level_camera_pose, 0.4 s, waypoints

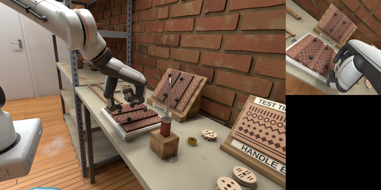R -46 234 497, 5 100 2, 84 -5 55, 16, tips 24 40 156, 24 92 157, 9 62 98, -14 58 89, -31 56 81. Base. Camera 324, 2 34 94, 100 -5 0
R488559374505600502584495555016t500500500i500500500m500500500r500500500l500500500 B500500500

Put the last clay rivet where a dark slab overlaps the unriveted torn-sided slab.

R479544363504600502584496555044t499481520i497519521m499500507r500499503l501500503
